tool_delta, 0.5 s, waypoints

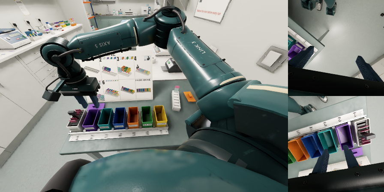R -218 303 256, -1 100 0, -100 -1 -1, 38. L -359 191 0, 0 100 0, -82 0 -57, 110. Base. Head -34 45. Camera 467, 0 70 71, 100 0 0

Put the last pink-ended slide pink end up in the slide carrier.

R429308513500502510500 L500500500
